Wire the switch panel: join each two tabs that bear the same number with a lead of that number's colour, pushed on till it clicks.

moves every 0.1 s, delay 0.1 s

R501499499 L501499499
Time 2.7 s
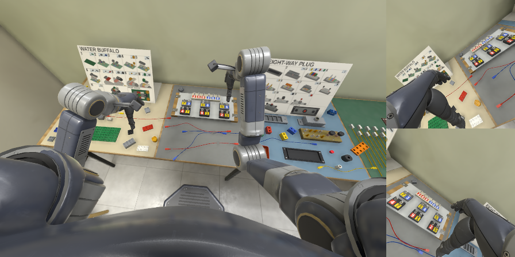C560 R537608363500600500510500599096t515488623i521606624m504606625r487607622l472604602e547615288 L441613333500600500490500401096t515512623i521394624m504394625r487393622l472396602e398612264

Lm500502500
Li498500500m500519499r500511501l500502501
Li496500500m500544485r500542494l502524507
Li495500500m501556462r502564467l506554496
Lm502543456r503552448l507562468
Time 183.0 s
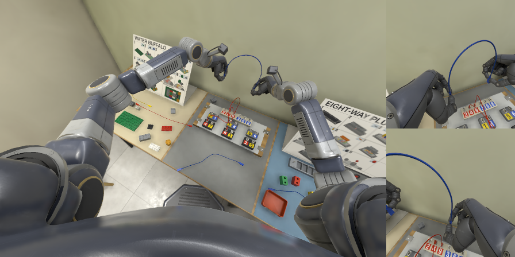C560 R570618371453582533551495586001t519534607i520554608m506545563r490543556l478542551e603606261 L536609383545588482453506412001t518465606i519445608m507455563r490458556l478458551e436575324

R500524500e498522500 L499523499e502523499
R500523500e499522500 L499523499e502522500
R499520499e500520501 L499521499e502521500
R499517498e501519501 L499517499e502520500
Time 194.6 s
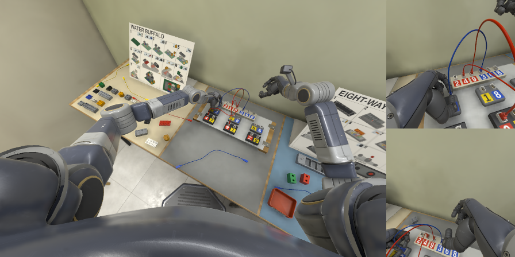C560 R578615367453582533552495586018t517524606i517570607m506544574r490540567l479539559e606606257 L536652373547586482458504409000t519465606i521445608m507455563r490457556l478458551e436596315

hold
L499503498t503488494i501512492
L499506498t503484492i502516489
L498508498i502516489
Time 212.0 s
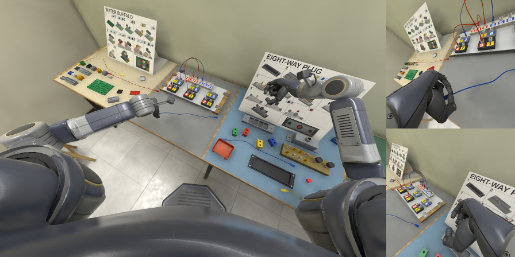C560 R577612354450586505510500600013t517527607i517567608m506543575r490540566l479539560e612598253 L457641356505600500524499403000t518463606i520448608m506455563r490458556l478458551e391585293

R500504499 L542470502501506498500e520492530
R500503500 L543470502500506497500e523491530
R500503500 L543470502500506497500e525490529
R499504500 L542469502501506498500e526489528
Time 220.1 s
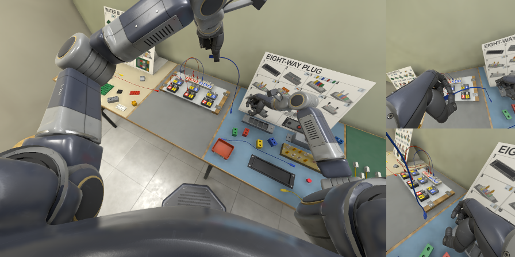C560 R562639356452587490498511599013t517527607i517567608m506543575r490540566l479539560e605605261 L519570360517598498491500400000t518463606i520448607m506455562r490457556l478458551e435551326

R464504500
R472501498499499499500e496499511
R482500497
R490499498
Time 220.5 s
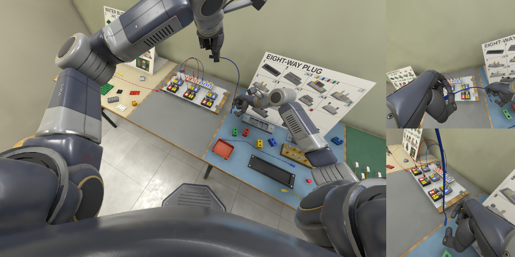C560 R549641356454587484494515599013t517527607i517567608m506543575r490540566l479539560e603605266 L519570360517598498491500400000t518463606i520448607m506455562r490457556l478458551e435551326

R495499499
hold
hold
hold
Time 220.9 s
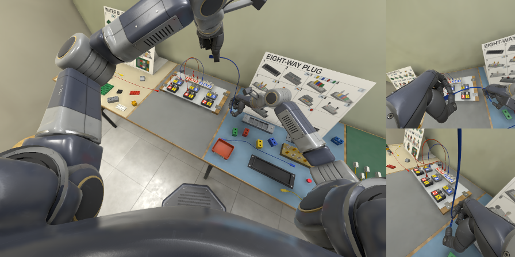C560 R547641356454587484494515599013t517527607i517567608m506543575r490540566l479539560e602605267 L519570360517598498491500400000t518463606i520448607m506455562r490457556l478458551e435551326

R500500500500499501500
R500501500500498501500t500504500i500495500
R499501500500498500500t500505500
Ri500494500
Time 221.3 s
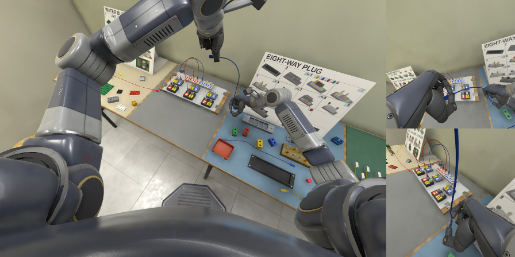C560 R547641357453587483492515599011t517529607i517565608m506543575r490540566l479539560e602605267 L519570360517598498491500400000t518463606i520448607m506455562r490457556l478458551e435551326

Ri501494500
Ri501494500
Rt500501499i501494499
Rt500503499i500494499
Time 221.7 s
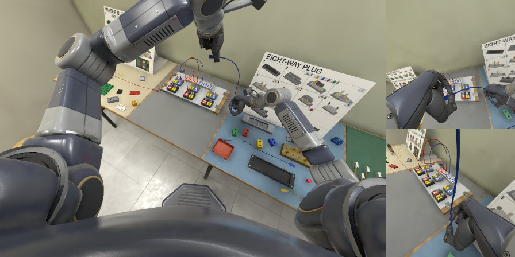C560 R547641357454587483492515599003t517533607i519557608m506543575r490540566l479539560e602605267 L519570360517598498491500400000t518463606i520448607m506455562r490457556l478458551e435551326

Rt500504500i500494500
Rt501500500i500499499
Rt501502498i501497497m500500498r500500498l500500498
Rt501504497i501496496m500500497r500500497l500500497
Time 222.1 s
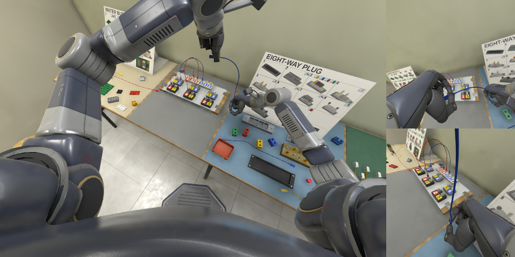C560 R547641357454587483492515599002t517533607i519555609m506543574r490540566l479539560e602605267 L519570360517598498491500400000t518463606i520448607m506455562r490457556l478458551e435551326

Rm500500497
Ri501495498m500500497r500500497l501500497
Rt500504498m500500497r500500497
Rm500500497l501500498
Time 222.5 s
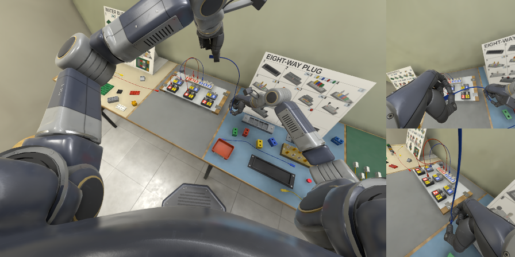C560 R547641357454587483492515599000t518534606i519555608m507543571r490540563l479539556e602605267 L519570360517598498491500400000t518463606i520448607m506455562r490457556l478458551e435551326

R500498499t500505498i501494497m500500497r500500497l500500498 L499500498
R500495499t500506497i501493496m500500497l500500498 L498503498500500498500t500495498i501507495
R501491499500500499500m500500497r500501497l500500498 L497506499500500496500
R503486498500500498500t500507497i501492496m500500497l500501498 L495511500500500494500
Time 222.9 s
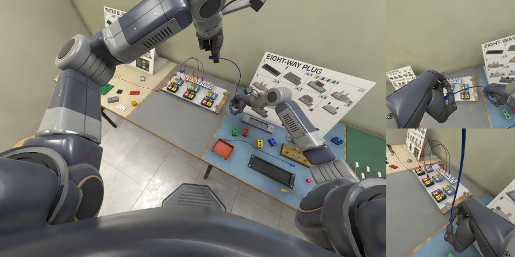C560 R547640357454587483492515599000t518534606i519555608m507544567r490540560l479539554e602605267 L519571360519598498491500400000t518463606i520448607m506455562r490457556l478458551e434552326

R505480498500500497500m500500497r500501498 L494516500499500492500
R506473499500500496500 L493522499499500489500
R507467499500500496500m500501498r499501499l500501499e511479510 L491527499499500486500e473536489
R508462498499500495500e513475512 L491532499499500484500e470542484
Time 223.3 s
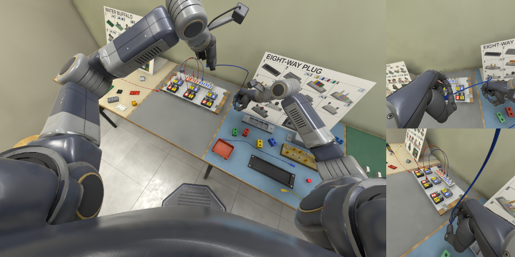C560 R550629356459589483493515599000t517534606i519555609m507544563r490541557l479541552e606598270 L516581360535593497491500400000t518463606i520448607m506455562r490457556l478458551e424566323

R508458498499500494500e511472514 L492535499499500483500e473548479
R506455498499499492500i502492495m500501500r500501499l500501499e509469518 L495538499498500484500e479551475
R505453498499500491500e507464520 L499539499499500485500e486549473
R502452498499500489500e504460523 L504541498499500486500e492546473
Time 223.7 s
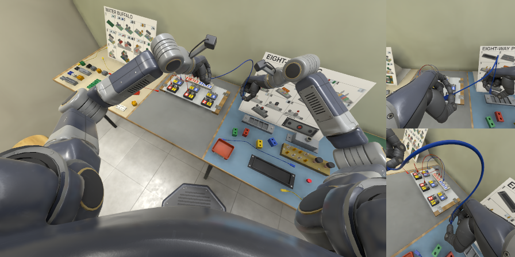C560 R554612356468593482494517598000t517534606i519555609m507545563r490542557l478542551e610589275 L515595360554584495491500400000t518463606i520448607m506455562r490457556l478458551e416581316

R500451499499500488500e500457525 L508541498499500487500e498541473
R498453500499500487500e496457525 L511539498499500489500e503535476
R496458499499500488500e493459523 L512536498500500491500e506529480
R496465499499500490500e491465519 L511530498500500494500e507522484
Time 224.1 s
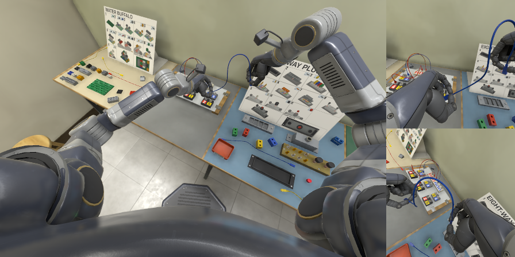C560 R555592356485597481498519598001t517534606i520555609m507545563r490542556l478542551e611570285 L520612359569572493490500400000t518463606i520448607m506455562r490457556l478458551e414599304

R497471499499500491500 L509524498499500495500e507516488
R498479499499500494500 L507517498500500496500e505511492
R498487499500500496500 L504511499t500496499i500506496
R499493499500500498500 L501504499500499499500t500499500i500502499
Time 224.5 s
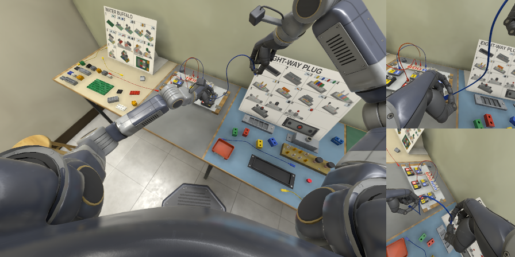C560 R554580356496598479501521598001t517534606i520555609m507545563r490542556l478542551e608557291 L524622359574567493490500400000t518463606i520448607m506455562r490457556l478458551e417607298

Lt500501500i500499500
L499499499500500500500t500502500i500498500
Lt500504500i500496500
Lt500505501i500494500m500500501r500500501
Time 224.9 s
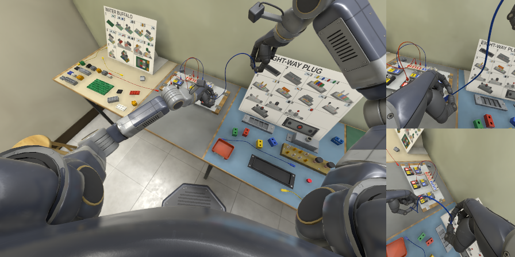C560 R554579356497598479501521598001t517534606i520555609m507545563r490542556l478542551e607556291 L524622359574567493491500400000t518465606i520446608m506455562r490457556l478458551e417608298

Lt500508500i499488500m500501505r500501502l500502504
Lt500506501m500502507r500502506l500501503
Rt502507497r500501500 Li498493500m500502508r500501504l501502506
Lt499501500m500500506r500503504l501501504
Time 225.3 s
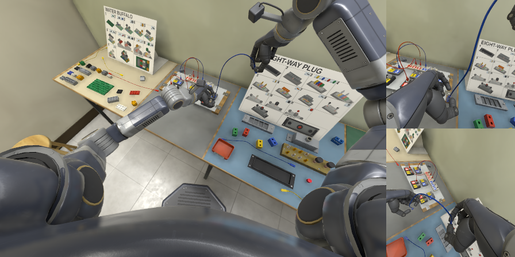C560 R554579356497598479501521598001t517534606i520555609m507545563r490542556l478542551e607556291 L524622359574567493491500400011t518472607i519434608m506457569r490459560l478460555e417608298

Lm500499505r500502504l501501504
L497499499500500501500
L493499500500500503500
L487499500501500505500r500499501l500500501
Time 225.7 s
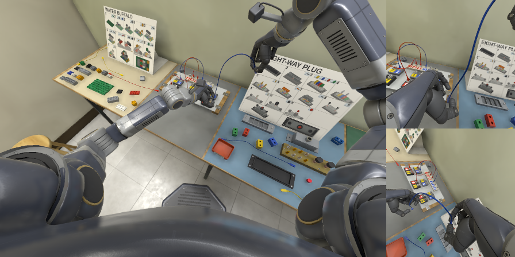C560 R554579356497598479501521598001t518534606i520555609m507545563r490543556l478542551e607556291 L523622359573568493491500400012t517472607i518434608m506456574r490461564l479461559e417608298

L482499500501500506500r500499501
L477499501501500508500r500499501
L474499501501500510500r500499501
L473499501501500511500e485485504
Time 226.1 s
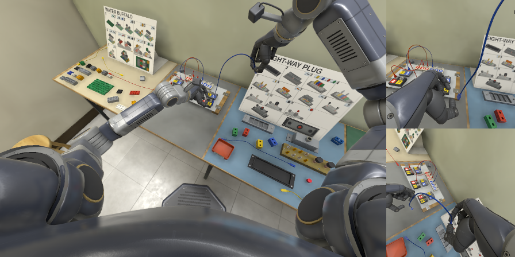C560 R554579356497598479501521598001t518534606i520555609m507545563r490543556l478542551e607556291 L515622360566575494491501400012t517472607i518434608m506456574r490460565l478461560e413606298

L474499501501500510500r500500501e485484504
L477499501500500509500
L481499501500501508500
L486499500501501506500
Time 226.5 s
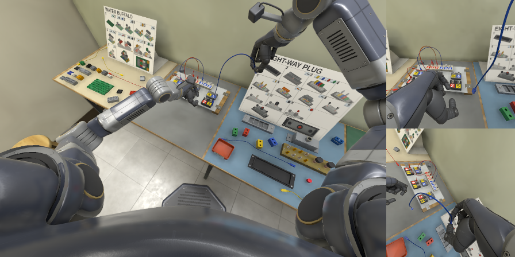C560 R554579356497598479501521598001t518534606i520555609m507545563r490543556l478542551e607556291 L503623361553585495491500400012t517472607i518434608m506456574r490460566l478461560e406599299

L491499499501500503500
L495499499
L498500500500500501500
hold
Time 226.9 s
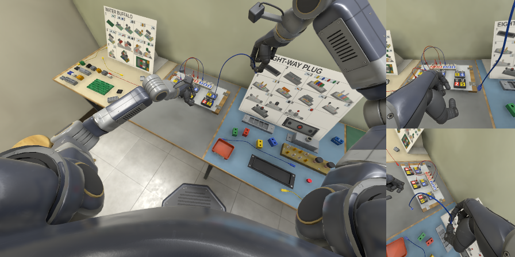C560 R554579356497598479501521598001t518534606i520555609m507545563r490543556l478542551e607556291 L500623361550586496491500400012t517472607i518434608m506456574r490460566l478461560e405598298

hold
L500499499
hold
R500500499 L501499499
R501500499 L501499499
hold
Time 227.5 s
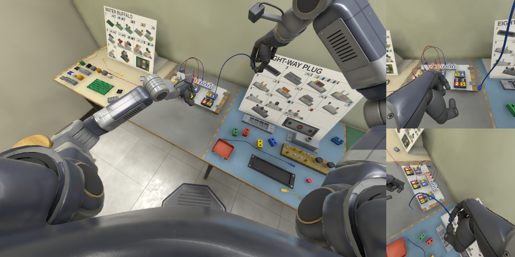C560 R554580356497598479501521598001t518534606i520555609m507545563r490543556l478542551e608556291 L500623361550587495490500400012t517472607i518434608m506456574r490460566l478461560e405598299

L500499499
hold
hold
L506501498501501500500
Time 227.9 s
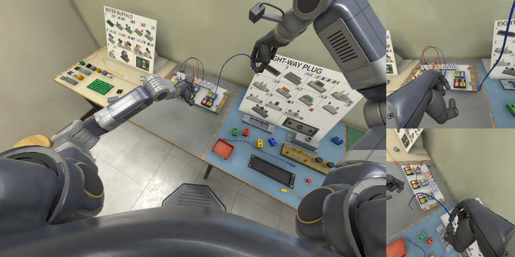C560 R554580356497598479501521598001t518534606i520555609m507545563r490543556l478542551e608556291 L500623361550587495490500400012t517472607i518434608m506456574r490460566l478461560e405598299

L514504498502502501500
L524507497503503502500
L531509497504504502500e519501513
L533508496504504501500e521501513
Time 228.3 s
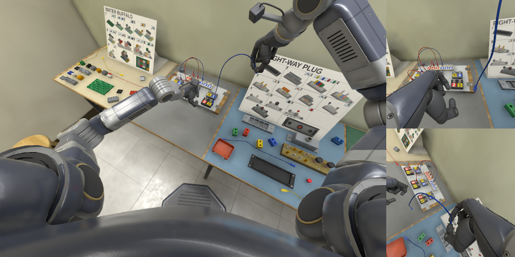C560 R554580356497598479501521598001t518534606i520555609m507545563r490543556l478542551e608556291 L508625361548588497487503401012t517472607i518434608m506456574r490460566l478461560e412599303

L530505495503503501500e521501512
L525502495e519502510
L519500496e515501508
L512500497e510500505
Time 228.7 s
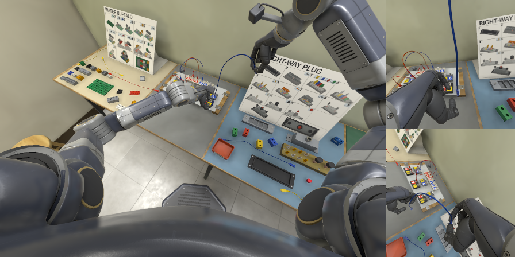C560 R554580356497598479501521598001t518534606i520555609m507545563r490543556l478542551e607556291 L520627359547588498483506402012t517472607i518434608m506456574r490460566l478461560e419600307

L506499498e506499503
L502499499e503500502
Le501500501
hold
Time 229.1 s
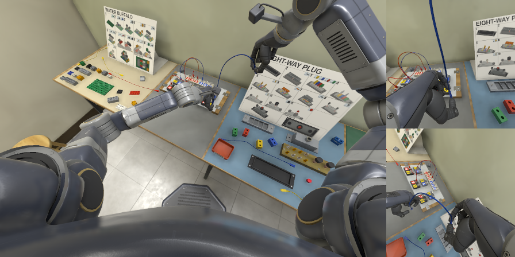C560 R554580356497598479501521598001t518534606i520555609m507545563r490543556l478542551e607556291 L523627359547588498483506402012t517472607i518434608m506456574r490460566l478461560e421599308

hold
hold
hold
L500500499500502499500
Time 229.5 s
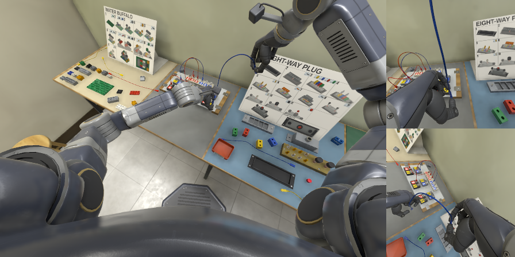C560 R554580356497598479501521598001t518534606i520555609m507545563r490543556l478542551e607556291 L523627359547588498483506402012t517472607i518434608m506456574r490460566l478461560e421599308

L501501499500503498500t501496500i500504500
L500501500500502498500t500495500i500505500
hold
Lt500497500i500505500
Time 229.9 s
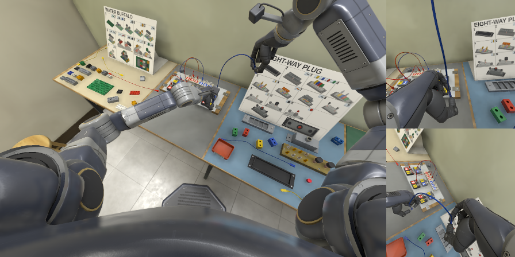C560 R554580356497598479501521598001t518534606i520555609m507545563r490543556l478542551e607556291 L523628359548587496480507402007t517469607i518437608m506456574r490460566l478461560e420600307

Li500505500
Li501505500
Lt500498500i500505500
Lt500497500i501505500
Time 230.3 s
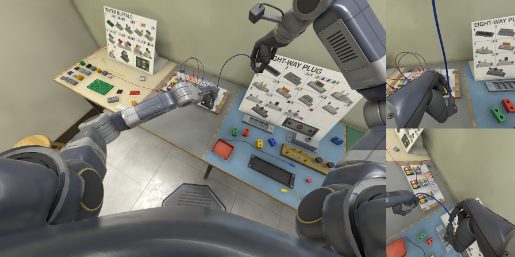C560 R554580356497598479501521598001t518534606i520555609m507545563r490543556l478542551e607556291 L523628359548587496480507402002t517467607i518442608m506456574r490460566l478461560e420600307

Lt500501499i500501499
Lt501499498i501502498m500500499r500500499l501500499
Lt501496497i501504497m500500497r500500497l501500497
Rt503507497i501492495
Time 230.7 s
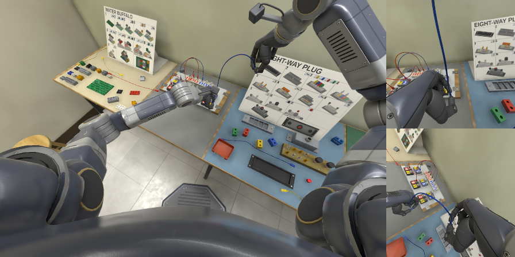C560 R554580356497598479501521598001t518534606i520555609m507545563r490543556l478542551e607556291 L523628359549587496480507402001t518466606i519444607m506456574r490460566l479461559e420600307

Lm500500497r500500497
Li500505498m500500497r500500497l501499497
Lt500496499m500500497
Lm500500497r500500497
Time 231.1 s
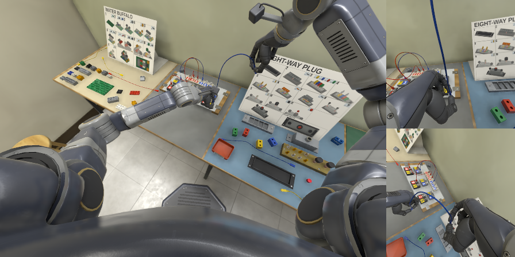C560 R554580356497598479501521598001t519534606i521554608m507545563r490543556l478542551e607556291 L523628359549587496480507402000t518465606i519444608m507456570r490460562l479460556e420600307

Lm500500497r500500497l500500498
hold
Lm500500497r500499497l500500498
hold
L500500498m500500497l500499499
hold
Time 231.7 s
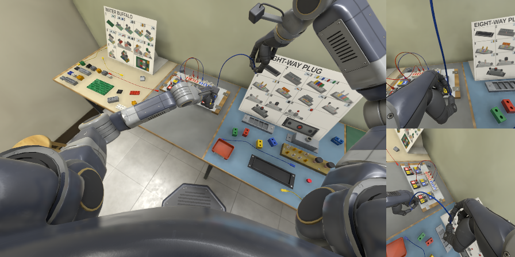C560 R554580356497598479501521598001t519534606i521554608m507545563r490543556l478542551e607556291 L523628359549587496480507402000t518466606i519445608m507456565r490459557l479460552e420600307

Lm500499498r499499499l500499499
L499500499
hold
Lr500498499l500499499
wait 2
R497503503501501501500 L496497504
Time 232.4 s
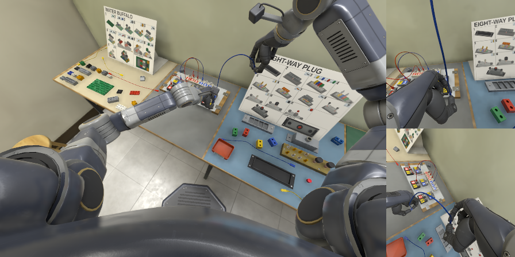C560 R554580356497598479501521598001t519534606i521554608m507545563r490543556l478542551e608556291 L523628359549587496480507402001t518466606i519445608m507455562r490457556l478458551e420600307

R494507509503503503500 L492494510
R490512518505505505500 L486491519500501500500
R486517525507507507500 L481489526e491483508
R482522531508508509500 L476486534499501500500
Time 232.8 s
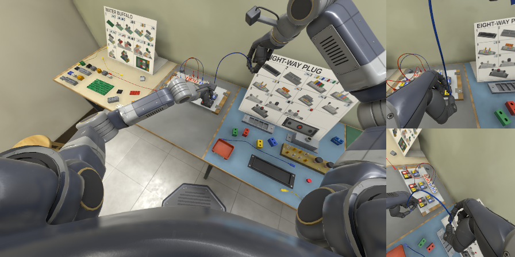C560 R551584362491598485505516599001t519534606i521554608m507545563r490543556l478542551e605561293 L519626365548587496480507402001t518466606i519445608m507455562r490457556l478458550e417596309

R480525536509510510500e487523509 L473483538499501500500
R479526538510511511500e486521509 L472482540500502500500
R479526538511510511500 L471482540
R479526537511510511500 L472482540500501500500
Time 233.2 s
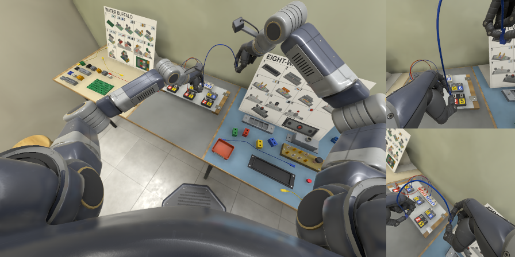C560 R542595379475597500518505598001t519534607i521554608m507545563r490543556l478542551e600571297 L508619382548588494478506403001t518466606i519445608m507455562r490457556l478458550e414587312

R480527536511511511500 L473483539499501500500
R482524533510510510500 L476485534
R484520528508508508500 L479487528500501500500
R488514520506506506500e485510506 L485490520
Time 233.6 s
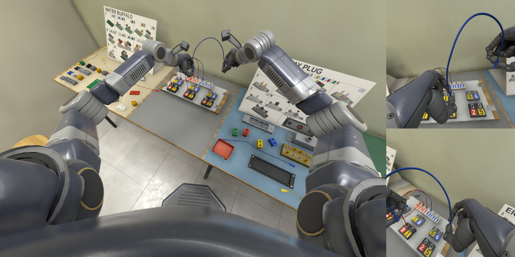C560 R534605393463591516531496595001t519534606i521554608m507545563r490543556l478542551e593579299 L498612397548587492477504403001t518466606i519445608m507455562r490457556l478458550e417582315

R493508512505504504500e491505504 L491493513
R497503505 L496496505
hold
hold
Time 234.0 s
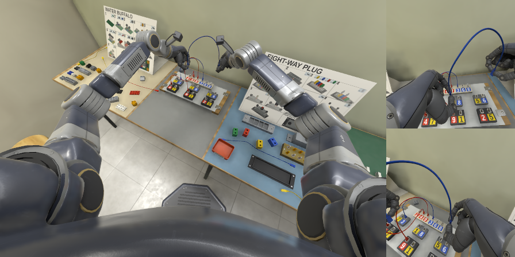C560 R530609400459588524537492593001t519534606i521554608m507545563r490543556l478542551e589582301 L493609404548587492476504403001t518466606i519445608m507455562r490457556l478458550e419579317

hold
B500501499
B501509495
B503524489
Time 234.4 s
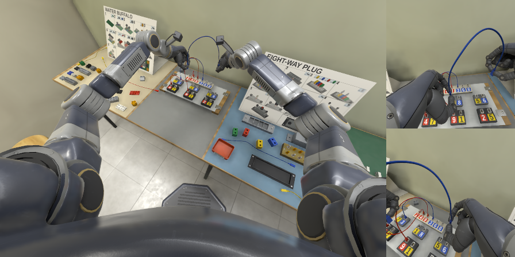C560 R530609400458588525537492593001t519534606i521554608m507545563r490543556l478542551e589582301 L493609404548587492476505403001t518466606i519445608m507455562r490457556l478458550e419579317

B506538481
B508547477
B508549476
B507544479
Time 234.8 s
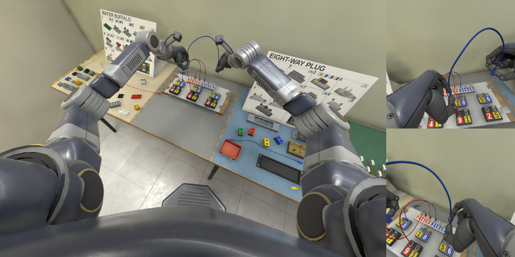C560 R530609401459588524537491593001t519534606i521554608m507545563r490543556l478542551e591582301 L492610404548587492476505403001t518466606i519445608m507455562r490457556l478458550e421580316

L504498498500501500500 B505532484
B502516492
L506498497500500501500 B504507495
B514510492
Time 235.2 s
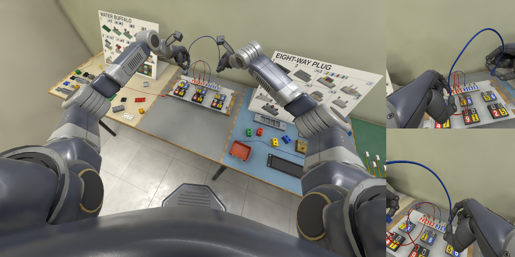C560 R531609400459588525537491593001t519534606i521554608m507545563r490543556l478542551e591582300 L494609404548587492475504403001t518466606i519445608m507455562r490457556l478458550e420579318

B527520486
B536530481
B541535478
B540534478
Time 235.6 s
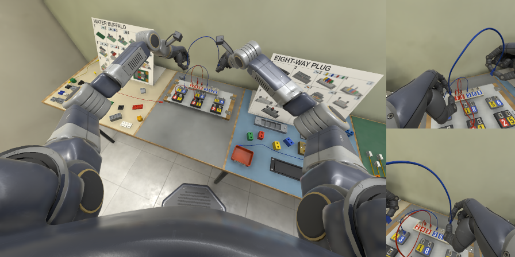C560 R530610401458588524537492593001t519534606i521554608m507545563r490543556l478542551e589582300 L492610405548588492475504403001t518466606i519445608m507455562r490457556l478458550e419579315

B534529481
B524520486
B512510493
hold
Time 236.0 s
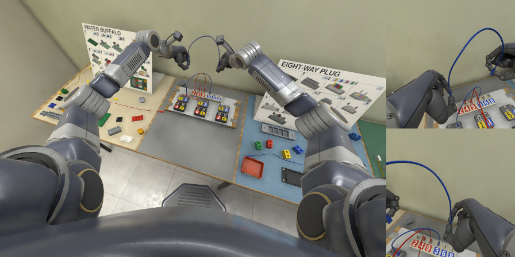C560 R531610399459588524537492593001t519534606i521554608m507545563r490543556l478542551e591582298 L494610403548587491475504403001t518466606i519445608m507455562r490457556l478458550e420579315

hold
hold
hold
hold
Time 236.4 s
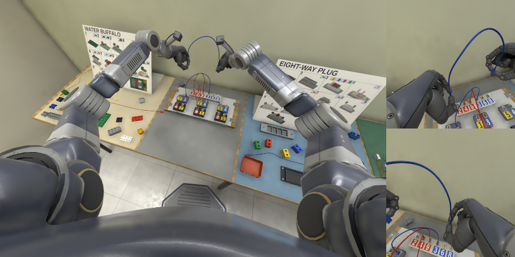C560 R530609400459588525537491593001t519534606i521554608m507545563r490543556l478542551e589582301 L493609404548587492475504403001t518466606i519445608m507455562r490457556l478458550e418579318

hold
hold
hold
Li501505497
